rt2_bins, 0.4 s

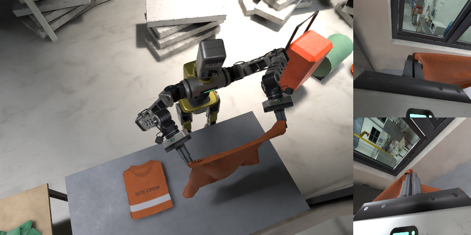R 558 -316 1521, 92 20 -35, -4 -82 -58, 4. L 559 119 1522, 93 -14 -34, -14 -99 0, 3. Base. Camera 801 -421 2430, -44 13 -89, 35 94 -4

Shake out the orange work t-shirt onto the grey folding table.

0 128 128 128 128 128 128 255 128 128 128 128 128 128 255 128 128 128
